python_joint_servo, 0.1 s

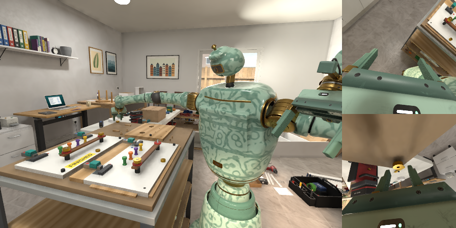R joints 108 79 -109 42 87 -76 -90, 376 -870 54, -7 -61 -79, 99 -12 0, 46. L joints 149 100 -89 134 146 -114 55, 369 372 254, 54 -22 -81, -38 -92 -1, 110. Torso joints 229. Base. Camera 809 489 376, -57 -80 -20, -81 58 2
right.servo_j([1.892, 1.387, -1.902, 0.733, 1.518, -1.327, -1.563])
right.gripper.move(0.046)
left.servo_j([2.600, 1.752, -1.557, 2.345, 2.540, -1.995, 0.959])
left.gripper.move(0.110)
torso.move(0.229)
base.move(0.000, 0.000, 0.000)

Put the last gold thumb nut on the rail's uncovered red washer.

right.servo_j([1.850, 1.375, -1.909, 0.716, 1.533, -1.284, -1.566])
left.servo_j([2.599, 1.751, -1.557, 2.344, 2.539, -1.994, 0.959])
